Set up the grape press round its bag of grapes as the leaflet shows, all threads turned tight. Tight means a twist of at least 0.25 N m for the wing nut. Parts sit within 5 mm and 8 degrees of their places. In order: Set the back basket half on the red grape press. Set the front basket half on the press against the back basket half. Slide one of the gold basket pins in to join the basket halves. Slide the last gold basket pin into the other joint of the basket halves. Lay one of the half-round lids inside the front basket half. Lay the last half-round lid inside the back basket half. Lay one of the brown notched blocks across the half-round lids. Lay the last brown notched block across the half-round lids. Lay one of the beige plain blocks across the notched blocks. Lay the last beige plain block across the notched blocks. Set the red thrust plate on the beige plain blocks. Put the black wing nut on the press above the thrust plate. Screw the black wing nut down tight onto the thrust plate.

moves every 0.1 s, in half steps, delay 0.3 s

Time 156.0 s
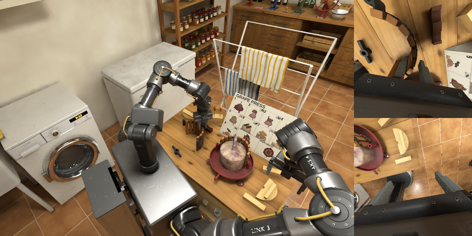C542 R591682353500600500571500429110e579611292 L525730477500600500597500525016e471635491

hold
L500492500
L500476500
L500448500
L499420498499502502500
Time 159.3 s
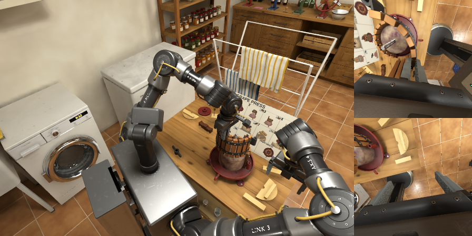C542 R591682353500600500571500429110e579611292 L544681410499600500422499437011e485594437

L498530499500500500500
L498512501
L499502502
hold
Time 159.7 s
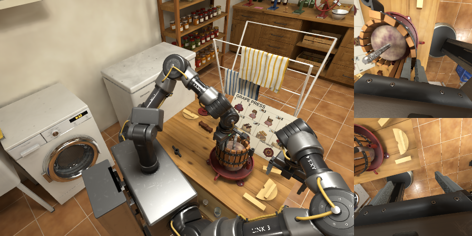C542 R591682353500600500571500429110e579611292 L544697409500600500421500439011e493602441

hold
hold
L500498500501500498500
hold
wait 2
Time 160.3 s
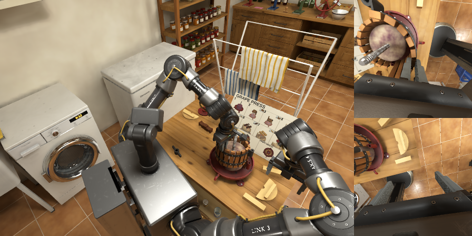C542 R591682353500600500571500429110e579611292 L544699409499600500421499438011e494603442

L501514502
L505534506501502498500
L506548508
L507552511502504499500
L507550511
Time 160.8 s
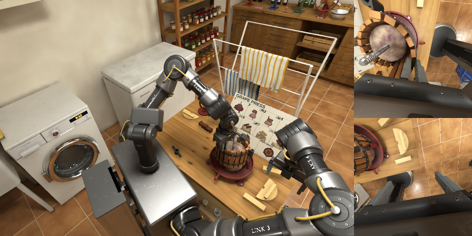C542 R591682353500600500571500429110e579611292 L545701409500600500421500439011e496605443

L506542508
L505530506
L501522502
L499514502
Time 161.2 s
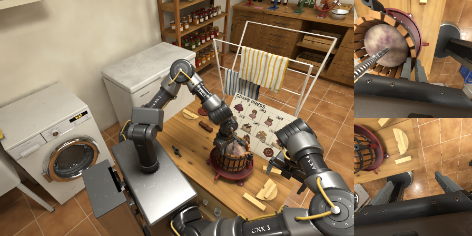C542 R591682353500600500571500429110e579611292 L546711411500600501420501440011e500610444

L500510500
L500504500
L500500500
hold
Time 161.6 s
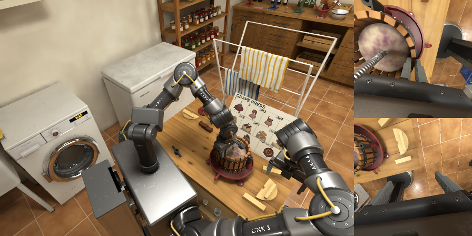C542 R591682353500600500571500429110e579611292 L547717412500600501420501440011e503613444

hold
L500500500500502500523
hold
hold
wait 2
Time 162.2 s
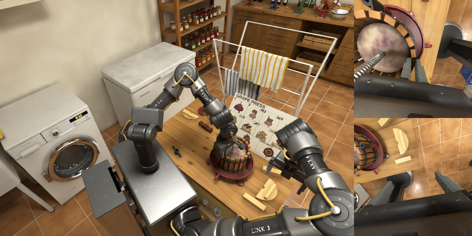C542 R591682353500600500571500429110e579611292 L547717412500600501420501441011e503614445

hold
L500492500
L500478500
L498456506500498500500e476470497
L500432515498496499500e461458499
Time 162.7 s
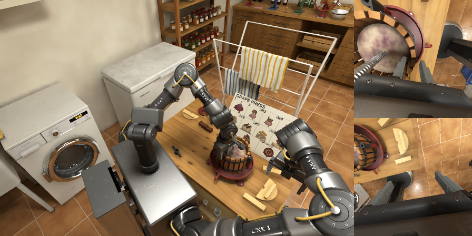C542 R591682353500600500571500429110e579611292 L547717412500600501419501441034e503614445

L501426538497492497500e451462517
L502436570495488496500
L504462599493482494500
L505488616492478493500
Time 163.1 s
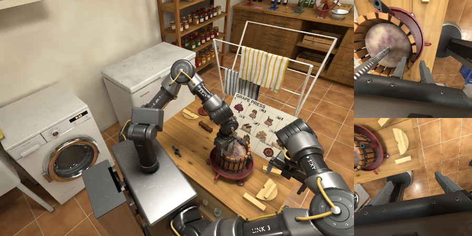C542 R591682353500600500571500429110e579611292 L547709413501600500420501440034e498608444

L504508620492478493500
L506518619493478494500e466542584
L507522617494478492500e467556588
L506524619494478492500e466558579
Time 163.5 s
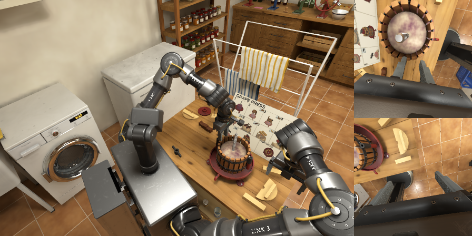C542 R591682353500600500571500429110e579611292 L548700432505600496428501431034e488606456

R500500500 L506524621495476490500e466558571
L504524620495476490500e466556563
L504524620495478490500e469552553
L504524620497478491500e475554547
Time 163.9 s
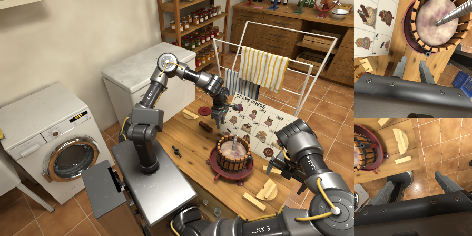C542 R591682353500600500571500429110e579611292 L549705460512599491442500419034e479620477

L506524619497478491500
L508524619497476491500
L507526621497476489500e491554529
L507528617497478489500
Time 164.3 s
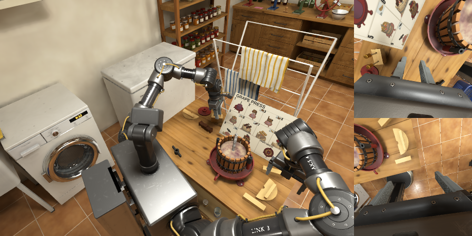C542 R591682353500600500571500429110e579611292 L550709482519598490454500411034e474628486

L505536608497480491500
L508540592498482491500
L507540567500488494500
L506532535501494496500
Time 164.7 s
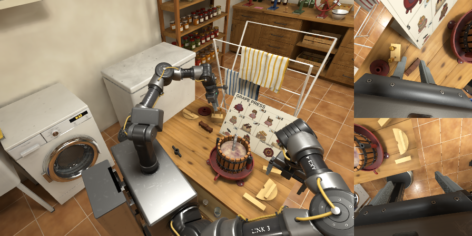C542 R591682353500600500571500429110e579611292 L551715508528596491470499405034e473639492

L505522512
L501510504502498499500
L499502502
L500500500
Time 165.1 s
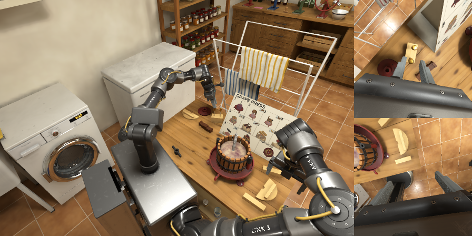C542 R591682353500600500571500429110e579611292 L551723523533594492478499402034e476647493

hold
hold
hold
L500502500
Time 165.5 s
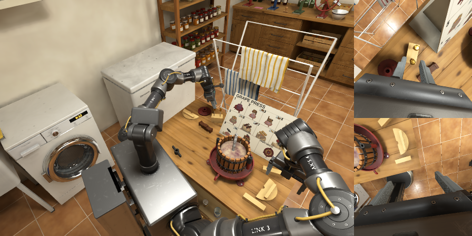C542 R591682353500600500571500429110e579611292 L551725523533594493479500402034e476648493

L498506499
L494508498499498498500
L494510498
L496510499
L498512499
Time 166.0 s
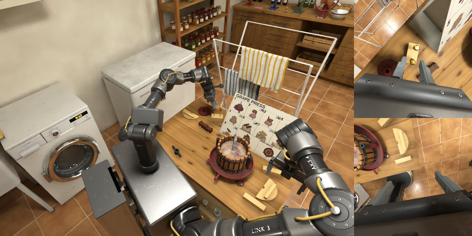C542 R591682353500600500571500429110e579611292 L551726523533594493479500402034e475649493

L500512500
L500512500
L500510500
L498510499
